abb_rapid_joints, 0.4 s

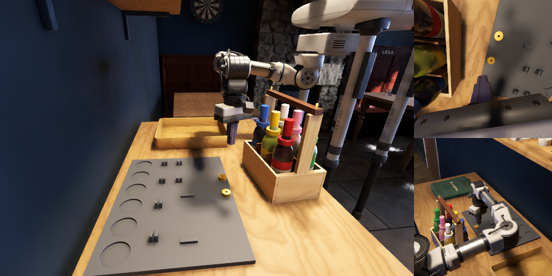R joints 14 98 -88 99 98 -92 -27, 657 303 150, 0 -1 -100, 92 38 0, 0. Torso joints 690. Base. Camera 843 896 427, -16 -90 -40, -99 17 2
MoveAbsJ [13.7,98.0,-87.6,99.2,98.0,-91.6,-26.9], vmax, fine, tool0;
g_MoveTo 0.0;
Set_torso [689.7];
Set_base [0.0,0.0,0.0];

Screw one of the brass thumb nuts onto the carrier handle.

MoveAbsJ [13.2,96.6,-88.8,98.5,96.5,-90.8,-27.1], vmax, fine, tool0;
g_MoveTo 0.3;
Set_base [0.1,0.1,0.0];
